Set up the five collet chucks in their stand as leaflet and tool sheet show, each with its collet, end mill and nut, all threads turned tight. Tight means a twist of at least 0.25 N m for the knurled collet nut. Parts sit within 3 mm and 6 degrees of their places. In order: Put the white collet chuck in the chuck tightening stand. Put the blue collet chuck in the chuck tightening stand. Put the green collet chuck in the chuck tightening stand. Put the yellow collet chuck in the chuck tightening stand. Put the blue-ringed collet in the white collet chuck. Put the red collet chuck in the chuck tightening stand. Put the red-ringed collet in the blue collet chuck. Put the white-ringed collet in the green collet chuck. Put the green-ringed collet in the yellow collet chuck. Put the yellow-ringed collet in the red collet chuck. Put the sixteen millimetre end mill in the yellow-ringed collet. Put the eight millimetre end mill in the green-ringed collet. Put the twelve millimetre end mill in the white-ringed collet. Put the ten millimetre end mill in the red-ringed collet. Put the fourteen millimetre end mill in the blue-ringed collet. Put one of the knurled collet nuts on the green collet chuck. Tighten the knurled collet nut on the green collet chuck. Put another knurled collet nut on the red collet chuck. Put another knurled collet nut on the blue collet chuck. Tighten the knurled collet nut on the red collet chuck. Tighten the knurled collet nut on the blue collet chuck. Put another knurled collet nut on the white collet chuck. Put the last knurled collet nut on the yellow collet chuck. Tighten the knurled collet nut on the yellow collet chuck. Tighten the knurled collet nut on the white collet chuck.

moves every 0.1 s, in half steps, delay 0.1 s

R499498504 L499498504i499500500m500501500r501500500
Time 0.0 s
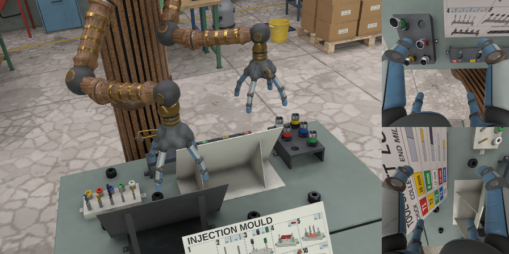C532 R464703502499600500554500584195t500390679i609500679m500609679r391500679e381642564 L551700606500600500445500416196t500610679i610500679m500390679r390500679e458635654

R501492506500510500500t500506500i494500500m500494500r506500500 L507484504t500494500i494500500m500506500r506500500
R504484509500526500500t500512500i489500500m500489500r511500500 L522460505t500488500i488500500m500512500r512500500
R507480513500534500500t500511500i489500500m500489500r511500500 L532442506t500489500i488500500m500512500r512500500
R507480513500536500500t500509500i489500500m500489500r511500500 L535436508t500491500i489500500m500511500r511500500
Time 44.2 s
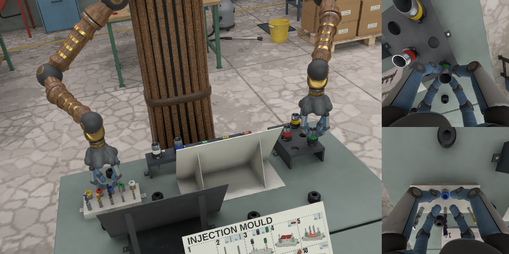C532 R387747545500600500585500447040t500470679i530500679m500530679r470500679e325661628 L604732583500600500584500554028t500524678i524500678m500477677r477500677e632613672

L484396502500498500500i464500476m501533478e509440502
L458408504500494502500e505448497
L428434508500490502500t500477486e500470482
L405466509500488500500e494498468
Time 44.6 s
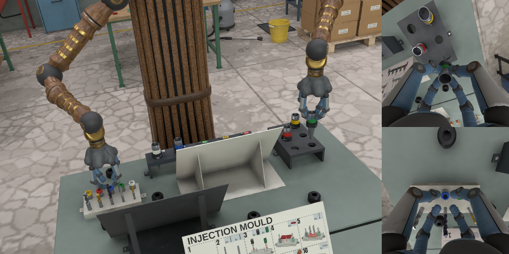C532 R387747545500600500585500447040t500470679i530500679m500530679r470500679e325661628 L600711584500600499583500556027t500523677i524499678m500476677r477500677e635600674

L393490510502486500500e491516455
L391500510500486502500e490520453
L392502512500486502500e488526451
L392502512500486502500e482534445
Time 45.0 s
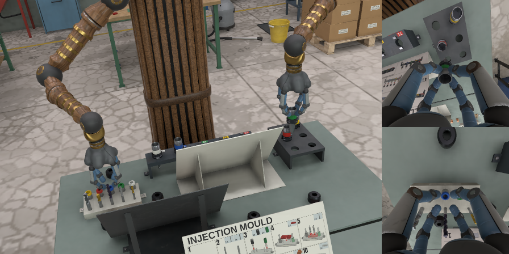C532 R387747545500600500585500447040t500470679i530500679m500530679r470500679e325661628 L578708585501600500577500564027t500523677i524499678m500476677r477500677e633602667

L392502512500486502500e479534439
L394502512500486502500e473536434
L394502512500486500500e469542432
L391502510500486502500e462548429
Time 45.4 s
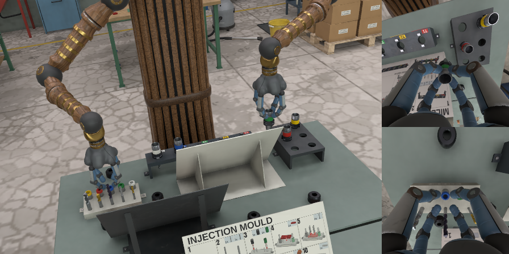C532 R386747545500600500585500447040t500470679i530500679m500530679r470500679e325661628 L555709588500600500569500572027t500523677i524499678m500476677r477500677e629609655

L392502512500486502500e459544428
L394502512500486500500e453544425
L394502512498486500500e444548425
L394502512499484502500e439546427
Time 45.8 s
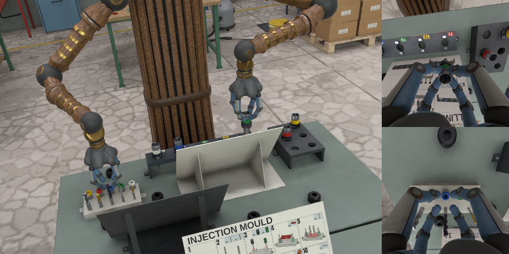C532 R386747545500600500585500447040t500470679i530500679m500530679r470500679e325661628 L531710590500600501561499579027t500523677i524499678m500476677r477500677e620619639

L394502512500486502500
L394502512500486502500
L394502512499486502500
L396502511498486500500
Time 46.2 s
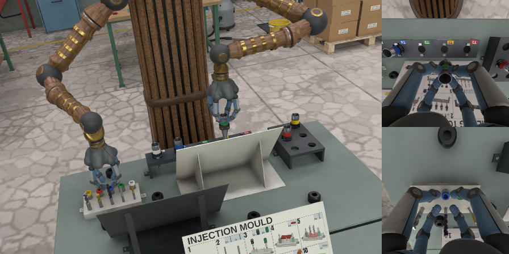C532 R386747545500600500585500447040t500470679i530500679m500530679r470500679e325661628 L508712592500600501551499586027t500523677i524499678m500476677r477500677e606630623

L406500511500488500500e422534441
L426500510500490500500e436524456
L451498508499492502500e457518476
L475498506
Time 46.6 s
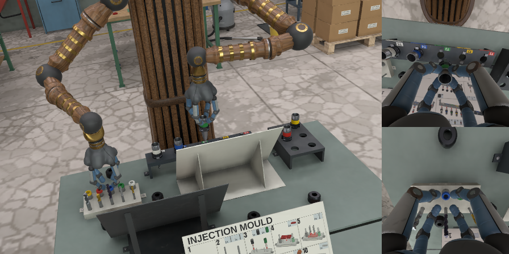C532 R386748545500600500585500447040t500470679i530500679m500530679r470500679e325661628 L487713593501600501543499590027t500523677i524499678m500476677r477500677e589638611

L491496504
hold
hold
hold
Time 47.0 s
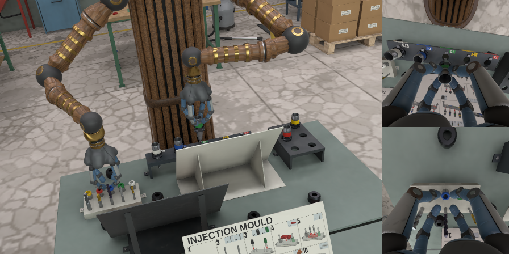C532 R386747545500600500585500447040t500470679i530500679m500530679r470500679e325661628 L483713594500600500541500591027t500523677i524499678m500476677r477500677e586640610

L499522502500494500500
L499550502500490498500
L499564504500492500500i464501475m502533478
L501564504498496500500e493526514
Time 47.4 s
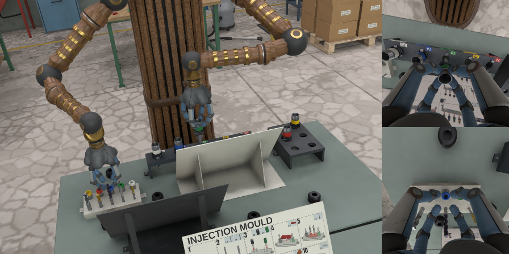C532 R386747545500600500585500447040t500470679i530500679m500530679r470500679e325661628 L483719594500600500538500593027t500523677i524499678m500476677r477500677e585643611

L503556503498498500500e494520510
L503544503e496514507
L503530503e495512505
L500520502e497508505
